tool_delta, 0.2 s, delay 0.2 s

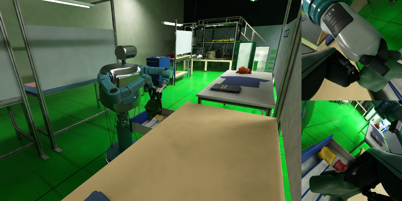R 5 467 1345, 0 100 0, 60 0 80, 2, tips 15 34 124, 21 50 125, 8 51 125. L 58 467 1293, 0 100 0, 51 0 86, 0, tips 16 -34 124, 21 -48 125, 4 -45 124. Base. Camera 1435, -1 34 94, 100 3 0

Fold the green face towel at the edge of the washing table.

R500500500500500500498t506539481i497475486m496488493 L500500500t505462481i496526485m501511493 B500500500
